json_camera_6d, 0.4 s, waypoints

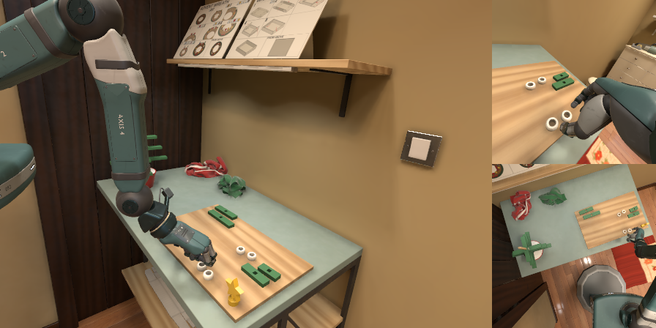R -116 246 692, 8 76 64, 93 18 -33, 22, tips 15 21 124, 15 73 125, 6 43 74. Base. Camera 520, 8 -95 -30
{"arm": {"position": [-0.116, 0.246, 0.692], "rotation": [0.370, -0.621, 0.691, 0.926, 0.183, -0.331], "gripper": 0.022, "thumb": [0.015, 0.021, 0.124], "index": [0.015, 0.073, 0.125], "middle": [0.006, 0.043, 0.074]}, "base": [0.000, 0.000, 0.000]}

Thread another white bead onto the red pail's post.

{"arm": {"position": [-0.098, 0.271, 0.697], "rotation": [0.298, -0.567, 0.768, 0.954, 0.154, -0.256], "gripper": 0.022, "thumb": [0.015, 0.022, 0.124], "index": [0.015, 0.073, 0.125], "middle": [0.006, 0.044, 0.074]}, "base": [0.000, 0.000, 0.000]}
